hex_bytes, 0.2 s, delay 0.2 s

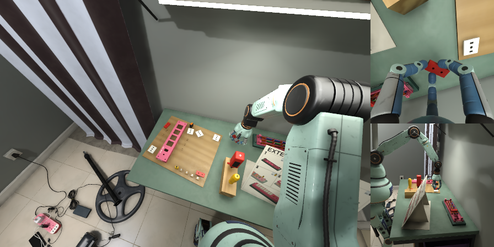R 322 707 415, -1 100 1, -32 -2 95, 25, tips 0 -20 146, 19 11 146, -18 10 147. Base. Camera 803, 0 79 61, 100 0 0

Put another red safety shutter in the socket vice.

5527567F87FD806968EDE800800800800800800800800800800800800
